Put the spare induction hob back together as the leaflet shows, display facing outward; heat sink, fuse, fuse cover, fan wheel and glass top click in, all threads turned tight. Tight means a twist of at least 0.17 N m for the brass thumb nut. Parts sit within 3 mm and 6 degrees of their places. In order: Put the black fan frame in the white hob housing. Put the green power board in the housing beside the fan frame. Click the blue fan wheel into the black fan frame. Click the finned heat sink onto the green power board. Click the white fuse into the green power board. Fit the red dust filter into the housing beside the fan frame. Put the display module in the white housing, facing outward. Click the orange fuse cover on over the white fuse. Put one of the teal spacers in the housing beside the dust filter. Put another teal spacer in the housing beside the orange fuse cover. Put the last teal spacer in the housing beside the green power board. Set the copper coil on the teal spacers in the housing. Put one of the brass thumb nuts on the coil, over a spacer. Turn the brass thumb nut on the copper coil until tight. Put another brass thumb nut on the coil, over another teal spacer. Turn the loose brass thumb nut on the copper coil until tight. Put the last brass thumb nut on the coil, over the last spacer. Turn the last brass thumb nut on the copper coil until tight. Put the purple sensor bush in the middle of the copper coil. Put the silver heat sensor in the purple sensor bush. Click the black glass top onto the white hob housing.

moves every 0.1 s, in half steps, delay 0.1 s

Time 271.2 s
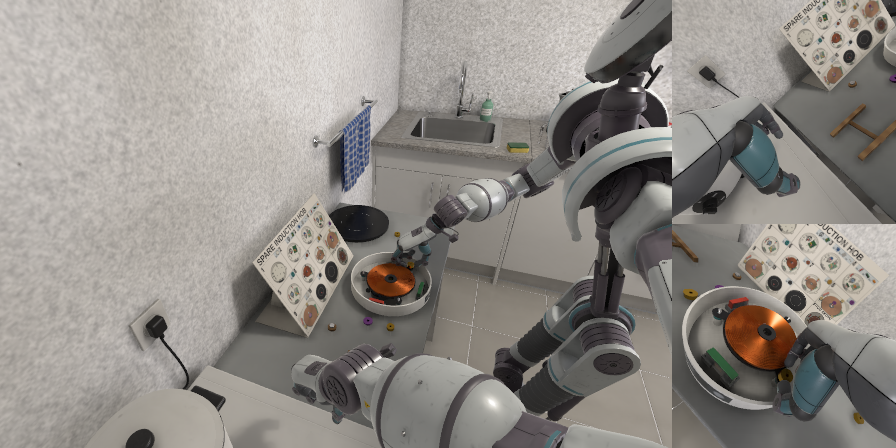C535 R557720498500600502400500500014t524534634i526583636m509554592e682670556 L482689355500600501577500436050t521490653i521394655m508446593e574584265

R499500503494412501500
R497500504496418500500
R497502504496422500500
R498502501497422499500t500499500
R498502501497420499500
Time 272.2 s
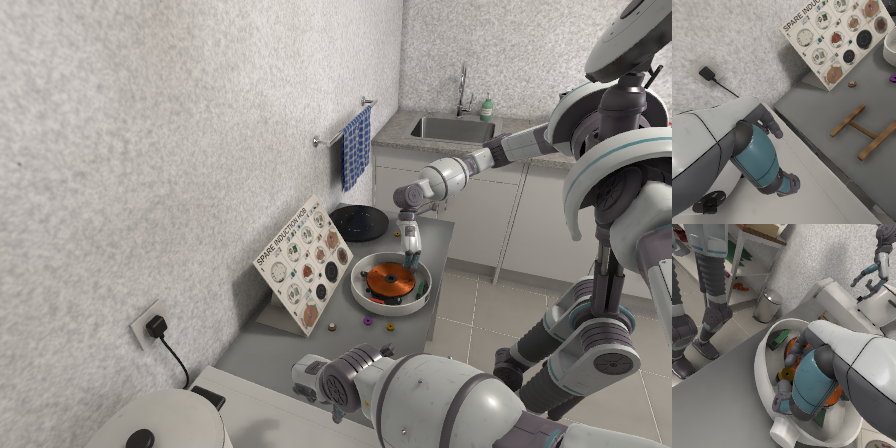C535 R557719497498600500497500400014t524534633i526583636m509554592e655647575 L482689355500600501577500436050t521490653i521394655m508446593e574584265

R501500497501392497500
R503500496503394496500
R501498497503416496500
R502498499503456496500
hold
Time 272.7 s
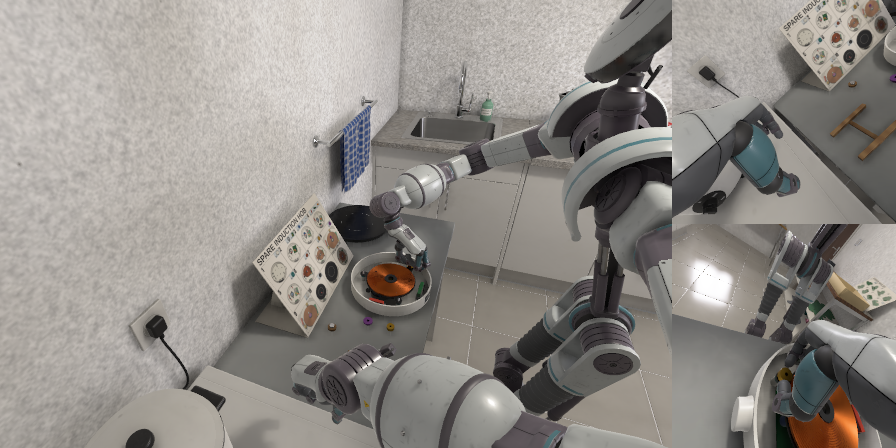C535 R557719496498600498570500428014t524533633i526583636m509554592e631649568 L482689355500600501577500436050t521490653i521394655m508446593e574584265

hold
R500500500
R500500500502502499500t500503500i501496499
R497500499500510500500t500505500i501494500
R500500500500512500500t500502500
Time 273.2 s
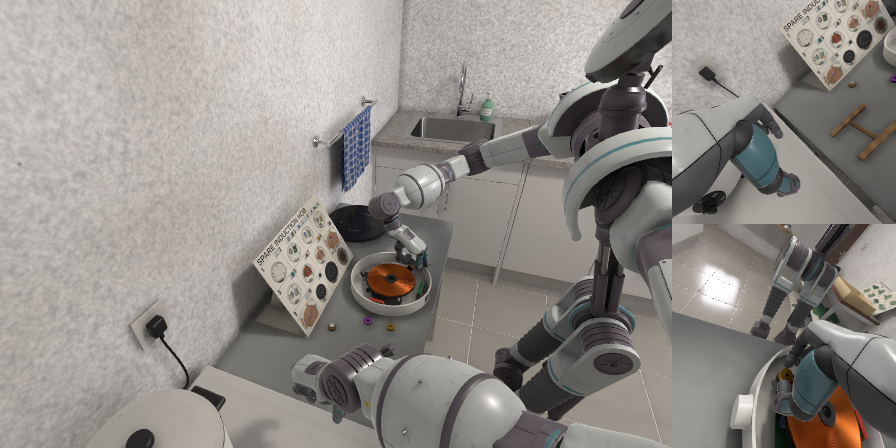C535 R558719496499600499573500431012t524535633i526580635m509554592e629649567 L482689355500600501577500436050t521490653i521394655m508446593e574584265

Rt500498500i500495500
R502500499t500500499i500499499
Rt500503498i500498498m500500498
R498500501500524500500t501506498i501497498m500499496
R498500501500568500500
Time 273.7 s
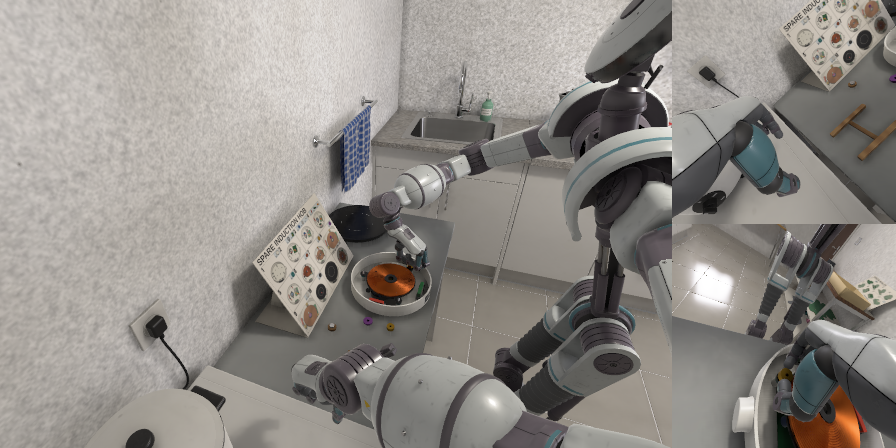C535 R557719496499600499569500427009t524536633i526577635m509554591e630649568 L482689355500600501577500436050t521490653i521394655m508446593e574584265

R499500503498602501500t501505499i501495499m500500496e596494530
R500500504498614501500m500500496
R500500504496610502500m500500496
R500500504496604502500t501506498m500500496
R500498504497596504500
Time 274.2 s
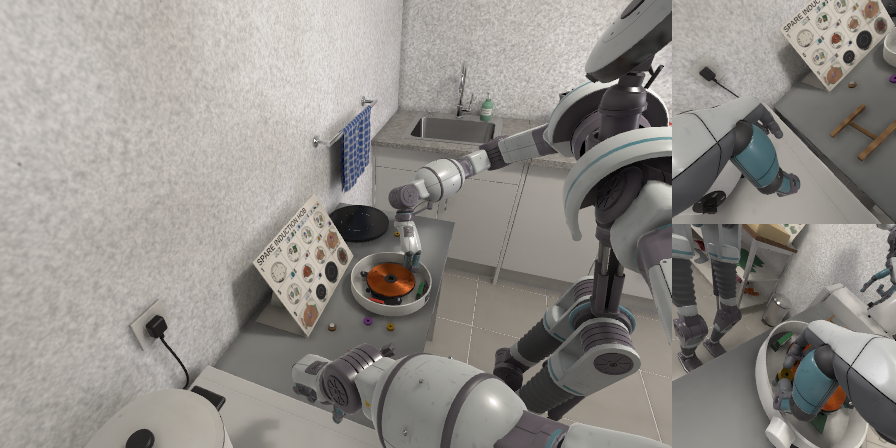C535 R557719497500600500488500401008t524536633i527576636m509553585e651648574 L482689355500600501577501436050t521490653i521394655m508446593e574584265

R499498503497588504500i501495497m500500496
R501498502497580504500
R501498502497576504500
R503498501499576503500m500502499
R503498501501576502500
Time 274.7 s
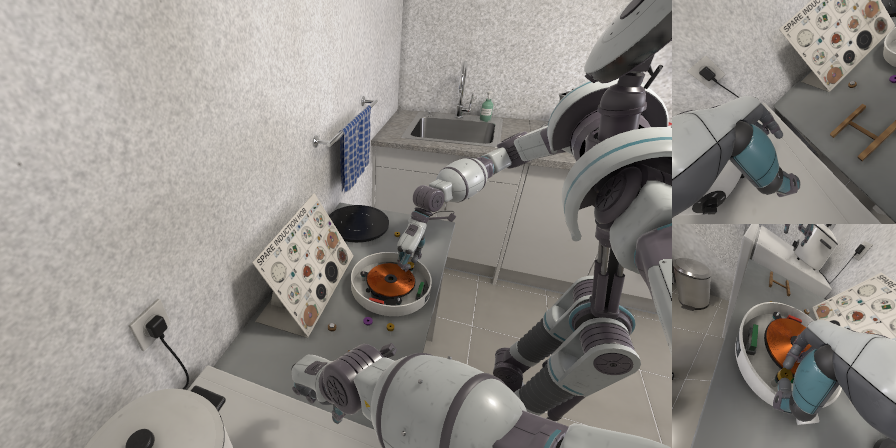C535 R557719498501600499423500436008t524537633i527576635m509553580e670647575 L482689355500600501577501436050t521490653i521394655m508446593e574584265

R503500501501578502500
R503500501501586502500
R503498501501596502500e536594421
R503498501503606501500
R503498501503612501500
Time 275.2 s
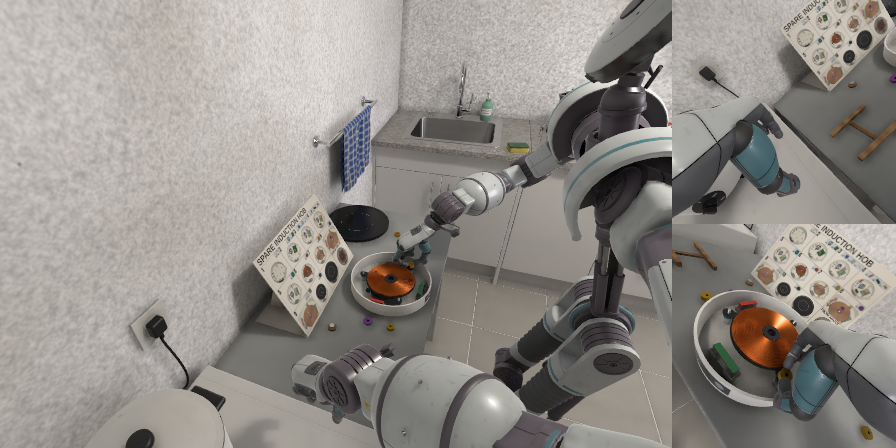C535 R558719498500600498400500507008t524537633i527577635m509555580e681663563 L482689355500600501577501436050t521490653i521394655m508446593e574584265

R502500499504616500500e478630354
R502500499504616498500
R502500499504616498500e435606338
R503502496503614496500
R503502496505580496500
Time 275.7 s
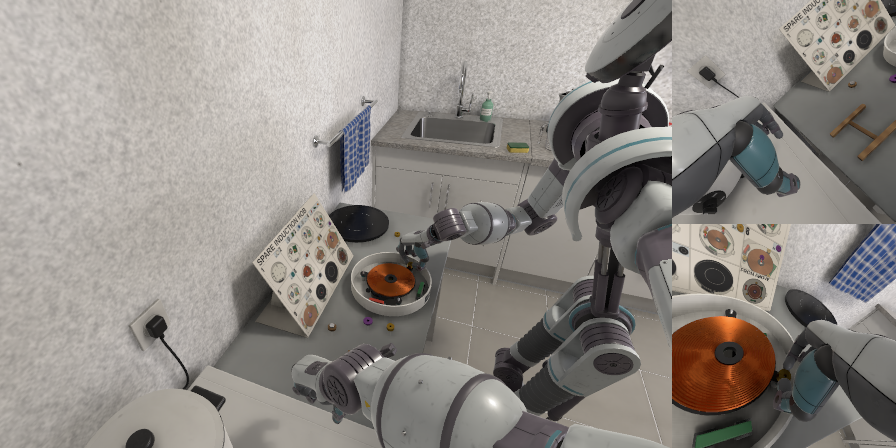C535 R559719498498600497453501588008t524537633i527575634m509555580e676692527 L482689355500600501577500436050t521490653i521394655m508446593e574584265

R501502497505536496500e464522451
Ri500495499m500501499
R500502500
Rt501504499i500496499
Rt500502499i500499499m500499500
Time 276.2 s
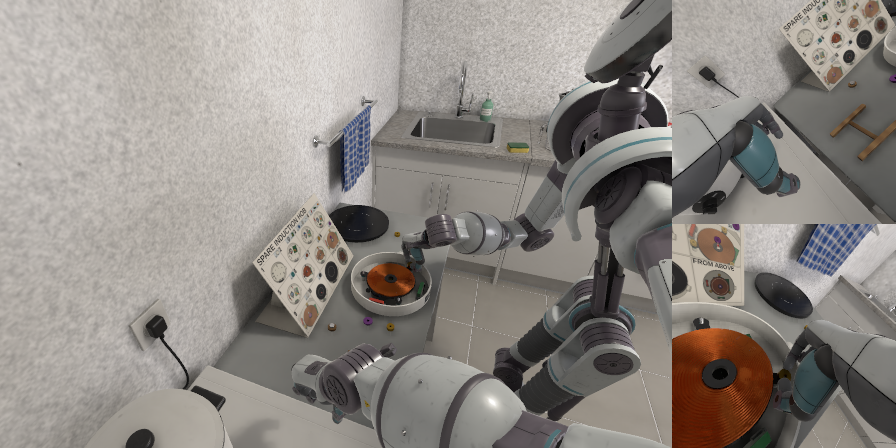C535 R559719498499600499477501597009t524537633i527576635m509556579e668699513 L482689355500600501577500436050t521490653i521394655m508446593e574584265

R500500500t499500500i501501500m500499501
Rt500499500
Ri500501500
Rt500498500i499502500
Rt500497500i499503500
R499502498500504500500i499504500m500499505e501506484
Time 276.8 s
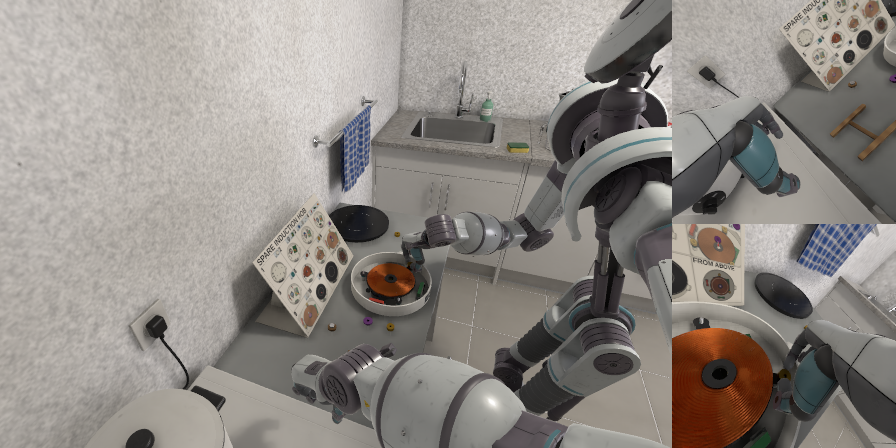C535 R559719498499600499477500597010t524536633i527577635m509555580e668699513 L482689355500600501577500436050t521490653i521394655m508446593e574584265

Rt500499500i500504500m500499508e505510469
R500504500500474500500i500503500m500499509
R499502503500430500500m500500507
R500502504501402502500m500500505e566434637
R500500504501394502500
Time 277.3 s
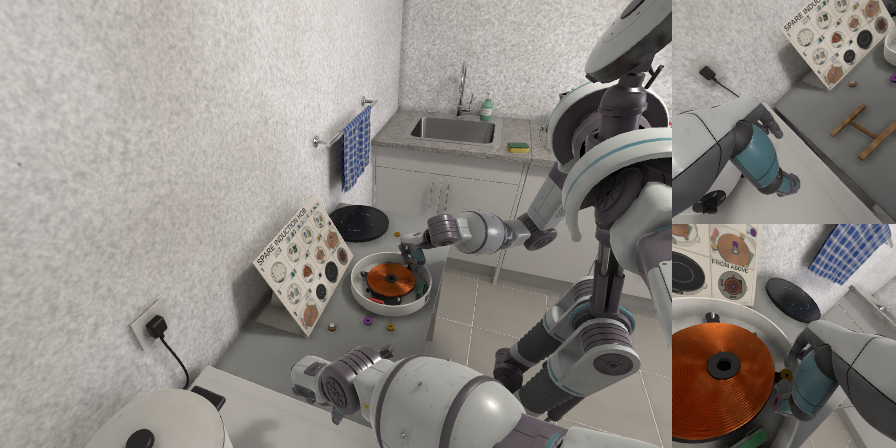C535 R558720498500600499458500591014t524534633i526582635m509554590e673697517 L481690354500600501577501436050t521490653i521394655m508446593e574584265

R501500502499392503500
R497498499496392502500e539384650
R497498499496392502500
R498500501496394502500
R500502500494400501500
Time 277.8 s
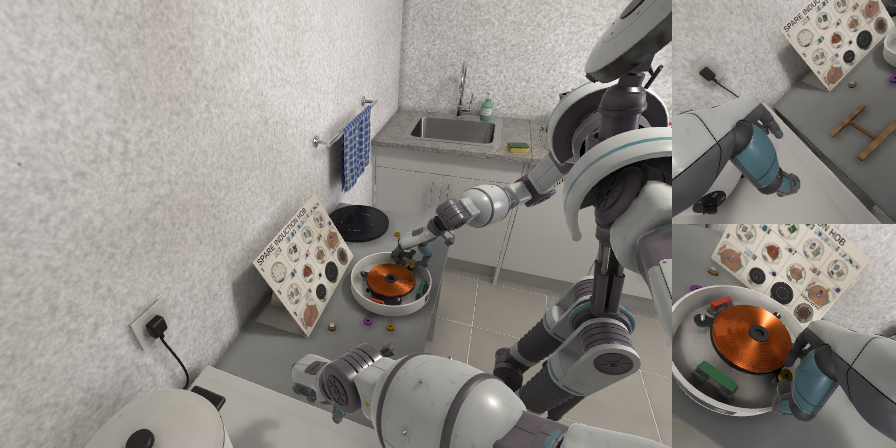C535 R557719498500600502402500519014t524534633i526583635m509554592e682673553 L482689355500600501577501436050t521490653i521394655m508446593e574584265

R499498503494410501500
R499500503496416500500
R498500501496418500500t499500501
R498502501496420500500
R496502502496422500500t499499501
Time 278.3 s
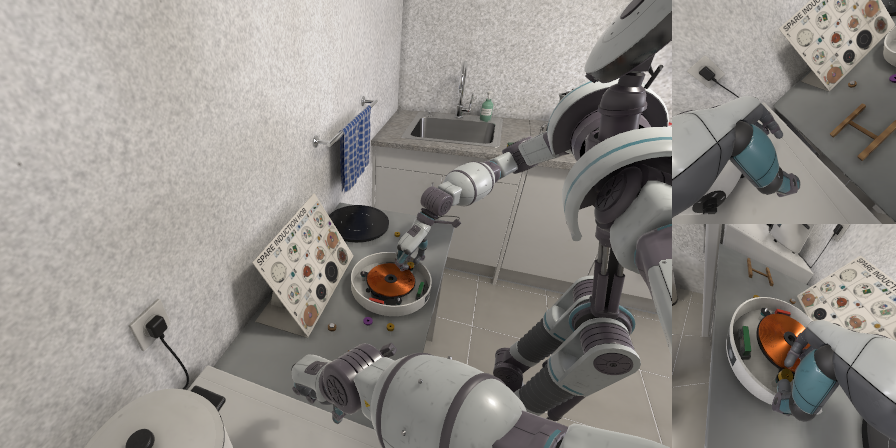C535 R557719498499600501415500448013t525535632i526583635m509554592e673650573 L482689355500600501577500436050t521490653i521394655m508446593e574584265

R498502501497420499500
R498504501499416498500
R499504498499408498500t500498501
R501502497499400498500
R501502497499394498500
